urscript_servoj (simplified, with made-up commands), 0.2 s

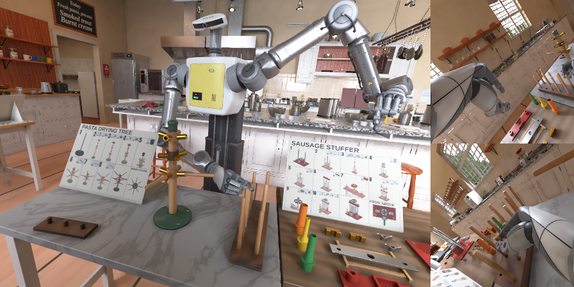R joints 27 -5 -78 73 -26 -8 132, 358 390 126, -39 88 -26, 91 41 0, 0, tips 17 39 134, 18 62 135, 7 47 70, -11 45 61. L joints 28 136 -125 103 55 81 26, 156 720 382, 49 -9 -87, -85 16 -50, 13, tips 15 -30 134, 17 -72 135, 7 -47 80, -11 -44 71. Torso joints 793. Base. Camera 990 627 471, -81 -51 -27, -54 84 6
right: servoj([0.4682, -0.0936, -1.3581, 1.2784, -0.4558, -0.1331, 2.3097])
right: rq_move(255)
right: set_thumb([0.017, 0.039, 0.134])
right: set_index([0.018, 0.062, 0.135])
right: set_middle([0.007, 0.047, 0.070])
right: set_ring([-0.011, 0.045, 0.061])
left: servoj([0.4812, 2.3676, -2.1781, 1.7916, 0.9665, 1.4190, 0.4542])
left: rq_move(222)
left: set_thumb([0.015, -0.030, 0.134])
left: set_index([0.017, -0.072, 0.135])
left: set_middle([0.007, -0.047, 0.080])
left: set_ring([-0.011, -0.044, 0.071])
set_torso([0.793])
set_base([0.000, 0.000, 0.0000])

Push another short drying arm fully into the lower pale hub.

right: servoj([0.5164, -0.0691, -1.3853, 1.3508, -0.4217, -0.1973, 2.3338])
right: rq_move(254)
right: set_thumb([0.018, 0.055, 0.128])
right: set_index([0.020, 0.046, 0.129])
right: set_middle([0.007, 0.048, 0.068])
right: set_ring([-0.011, 0.046, 0.061])
left: rq_move(223)
left: set_thumb([0.015, -0.031, 0.134])
left: set_middle([0.007, -0.047, 0.079])
left: set_ring([-0.011, -0.043, 0.070])
set_base([0.000, 0.000, -0.0001])
